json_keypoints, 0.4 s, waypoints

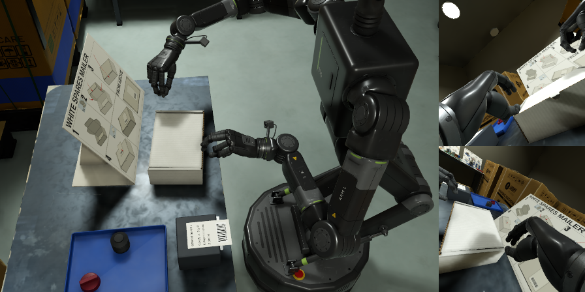R 533 -191 896, 14 43 -89, 58 69 43, 7, tips 15 35 124, 23 57 125, 6 57 125, -10 40 66, -22 39 59. L 407 54 877, 87 -2 -49, -49 2 -87, 29, tips 15 -25 124, 24 -69 126, 6 -69 125, -10 -40 66, -21 -39 59. Base. Camera 467 879 1852, -7 -65 -76, -99 10 0
{"right": {"points": [516.3, -242.7, 1003.1, 525.7, -200.1, 890.5, 541.2, -181.7, 901.9], "thumb": [15.4, 35.4, 124.2], "index": [23.4, 57.2, 125.1], "middle": [6.4, 56.9, 124.7], "ring": [-9.9, 40.0, 65.9], "little": [-21.6, 38.8, 59.4]}, "left": {"points": [302.0, 56.2, 935.7, 394.8, 54.4, 855.7, 418.8, 53.3, 898.8], "thumb": [14.8, -25.0, 124.4], "index": [23.7, -69.0, 125.7], "middle": [6.2, -69.5, 125.1], "ring": [-9.5, -40.3, 66.0], "little": [-20.7, -39.0, 59.4]}, "base": [0.0, 0.0, 0.000]}

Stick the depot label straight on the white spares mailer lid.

{"right": {"points": [495.8, -244.1, 1008.6, 523.3, -201.0, 899.6, 532.9, -186.6, 909.6], "thumb": [15.3, 35.3, 124.8], "index": [23.4, 57.2, 125.4], "middle": [6.4, 56.8, 125.8], "ring": [-9.8, 39.7, 65.8], "little": [-21.0, 38.8, 60.4]}, "left": {"points": [275.3, 131.6, 920.6, 373.7, 132.7, 847.6, 394.7, 133.0, 893.0], "thumb": [14.5, -24.6, 124.5], "middle": [6.2, -69.7, 125.2], "ring": [-9.6, -40.4, 66.2], "little": [-20.4, -39.0, 59.3]}}
